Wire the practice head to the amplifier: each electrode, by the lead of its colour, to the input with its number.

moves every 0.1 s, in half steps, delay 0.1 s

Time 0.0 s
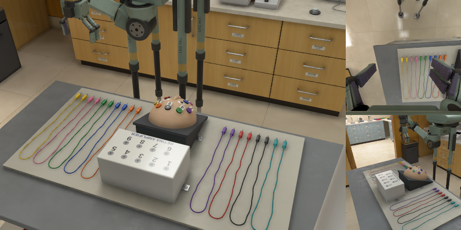C538 R413663577500600500590500457120e386640654

hold
B500502500
B499505501
B498511502
B496517502
B495522502
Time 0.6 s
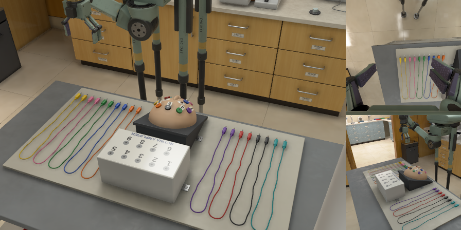C538 R416663576500600500590500457120e388640653

B495527503
B494531504
B493535505
B492538505
B492540506
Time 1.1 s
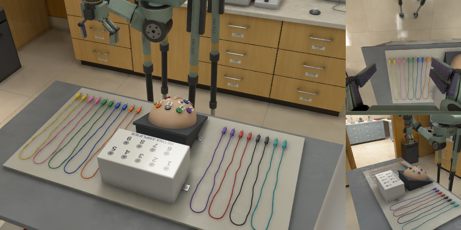C538 R434663571500600500591500459120e403640648

B492541506
B491542506
B491543505
B491542505
B492540505
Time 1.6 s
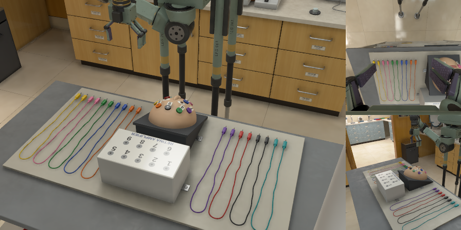C538 R459663564500600500592500461120e426640641

B493538505
B493535505
B493532505
B494528504
B496523503
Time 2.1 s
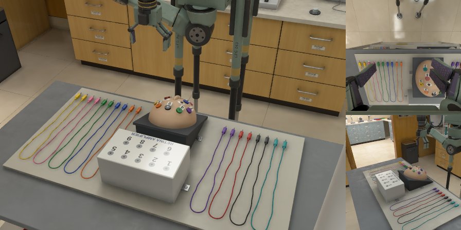C538 R480663559500600500593500462120e447640635

B497518502
B497513501
B498507501
hold
hold
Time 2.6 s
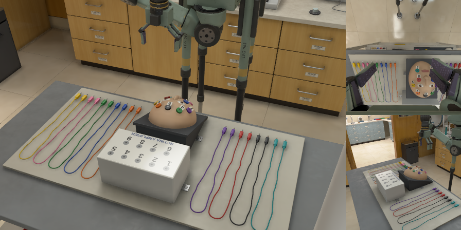C538 R489663557500600500593500463120e456640633

R494512497500504500460
R491522493500514500460
R483534486504540498460
R478542482506566499460
R474542479506584501460e502494498
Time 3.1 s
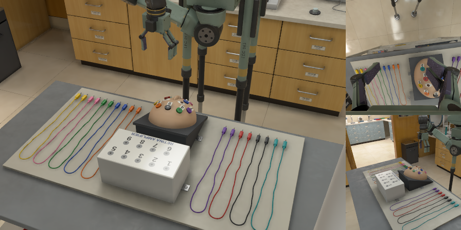C538 R485669555501600502583500444103e456640633

R472536477506590503460e497502488
R471534475506592503460e496502483
R471534473508594503460e498498482
R473534473508594505460e495506475
R473534473507594507460e501496476
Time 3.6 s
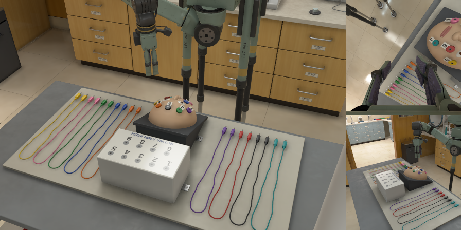C538 R478679548503600508512507401057e456639630

R473534473509592507466e497502474
R475534473509592509500e497502472
R477536471509592511500
R479536474509592511500e499500472
R482538476511594511500e495508471
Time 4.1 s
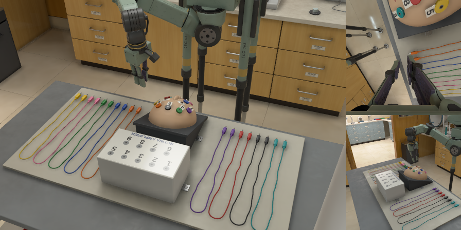C538 R471688541504599514432513428019e456638622

R484540478511592513500e499502472
R484540478510594515500e497508472
R488540481510592515500e497510472
R490546481511586513500e497512474
R490548483511578513500e491526475
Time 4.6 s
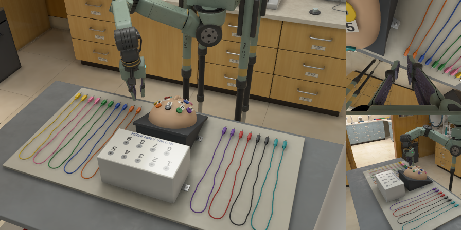C538 R467699535507598520400506505019e455640614

R493546489507554509500e490528481
R495538493504526504500e493520491
R498528496e496512496
R500516498
R500506500
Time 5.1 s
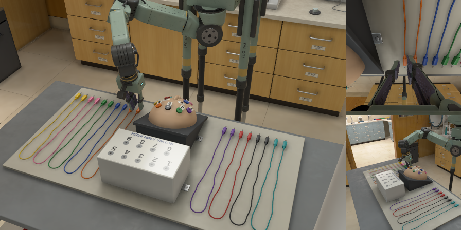C538 R466710533509597522408500539019e453646610

hold
hold
R500500500
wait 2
R498508502
R496516502
R496522502
R498522500
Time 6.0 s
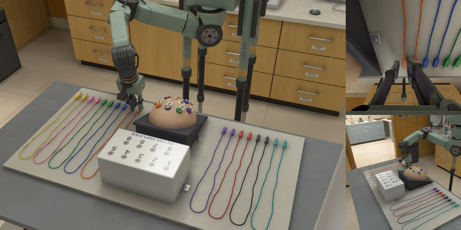C538 R465712533509597522408500538019e453647610

R500518500
R500514500
R500508500
hold
hold
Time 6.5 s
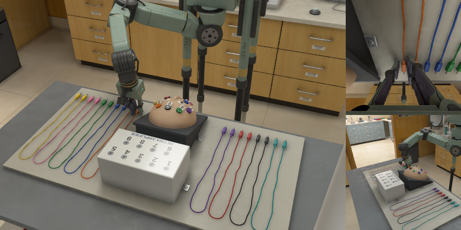C538 R465715533509597521408500538019e452649610

R500504500500500500482
hold
hold
hold
hold
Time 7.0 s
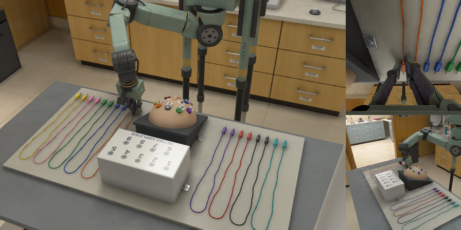C538 R464716533508597521408499539012e452648610

hold
hold
hold
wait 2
R500492496
R499482492
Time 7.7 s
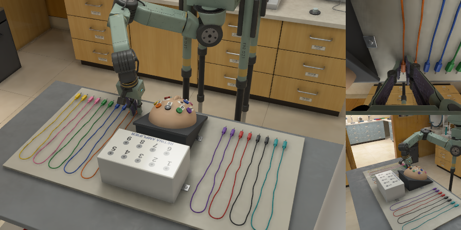C538 R465716533509597521408500539011e452649610

R490470479
R482460462498498498500
R473456437490496495500
R461458417481492494500
R450458402467486490500
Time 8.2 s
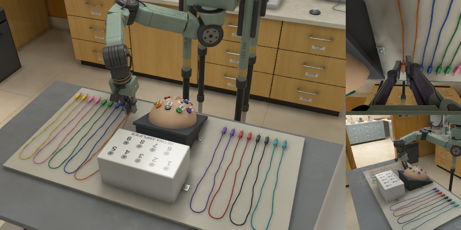C538 R460706522511598517407504536011e454647603

R443458397455480487500
R435454397447478488500
R432450398445478492500
R440446399446478494500
R450442398446480498500
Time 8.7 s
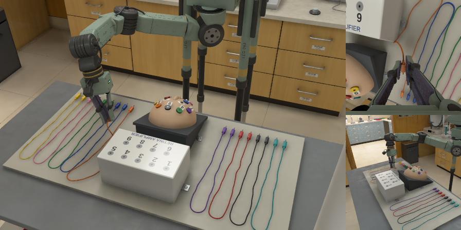C538 R443693495522595479404524512011e454654594

R459442393444482500500
R465442390446482500500
R476444383445482502500
R491448380445484504500
R506454386449488505500
